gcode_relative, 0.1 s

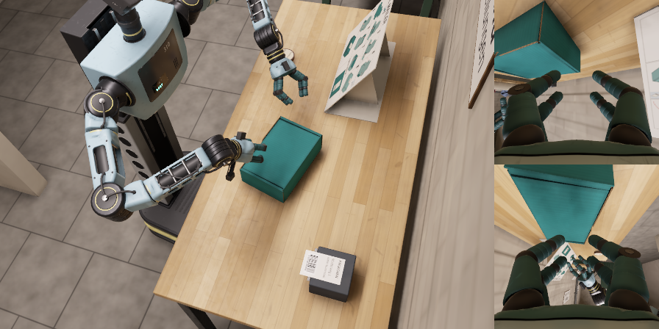R 458 -78 987, 9 64 -77, -99 2 -10, 32, tips 19 -24 131, 19 24 131, -19 24 131, -19 -24 131. L 479 190 951, 63 -41 -66, 53 85 -1, 44, tips 18 30 131, 19 -30 131, -19 -30 131, -19 30 131. Base. Camera 894 -734 2119, -32 44 -84, 89 45 -10

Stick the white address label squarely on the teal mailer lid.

T1 G91 G1 X2.4 Y-2.1 Z-0.4 A-0.4 B-0.3 C0.0 S32.1
T2 G91 G1 X0.0 Y0.0 Z0.0 A0.0 B0.0 C0.0 S43.8
